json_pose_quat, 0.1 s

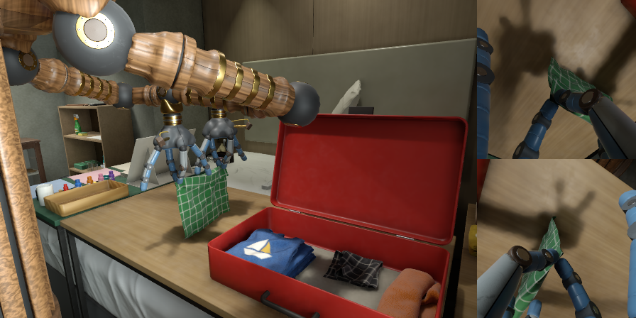R 425 8 217, 0 0 -100, 25 97 0, 0, tips 0 -9 178, 116 0 177, 0 10 177, -116 0 177. L 644 13 217, 0 0 -100, -11 -99 0, 0, tips 0 9 179, 123 0 175, 0 -10 179, -116 0 177. Base. Camera -184 -768 502, 75 63 -23, 64 -77 -4
{"right": {"position": [0.425, 0.008, 0.217], "rotation": [0.001, 0.125, 0.992, 0.000], "gripper": 0.000, "thumb": [0.000, -0.009, 0.178], "index": [0.116, 0.000, 0.177], "middle": [0.000, 0.010, 0.177], "ring": [-0.116, 0.000, 0.177]}, "left": {"position": [0.644, 0.013, 0.217], "rotation": [0.002, 0.998, -0.055, -0.001], "gripper": 0.000, "thumb": [0.000, 0.009, 0.179], "index": [0.123, 0.000, 0.175], "middle": [0.000, -0.010, 0.179], "ring": [-0.116, 0.000, 0.177]}, "base": [0.000, 0.000, 0.000]}

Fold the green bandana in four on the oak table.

{"right": {"position": [0.425, 0.025, 0.207], "rotation": [0.002, 0.125, 0.992, 0.001], "thumb": [0.000, 0.003, 0.170], "middle": [0.000, -0.008, 0.166]}, "left": {"position": [0.645, 0.031, 0.206], "rotation": [-0.001, 0.998, -0.059, 0.002], "thumb": [0.000, -0.006, 0.169], "index": [0.129, 0.000, 0.171], "middle": [0.000, 0.013, 0.164], "ring": [-0.115, 0.000, 0.177]}}
